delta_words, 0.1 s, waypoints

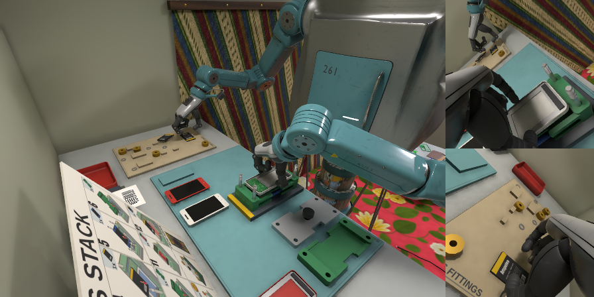R -132 409 793, 0 100 0, -82 0 -57, 25, tips 16 19 106, 17 75 108, 6 43 74. L 119 377 475, 7 100 5, 57 1 -82, 32, tips 16 -15 113, 15 -78 114, 6 -45 63. Base. Camera 443, 0 52 86, 100 0 0

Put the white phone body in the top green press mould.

R right 0 close 1t500500500i500500500m500500500 L left 1 down 9 tipnear 1 tipleft 1 close 16t501484496i502515496m500500500 B500500500
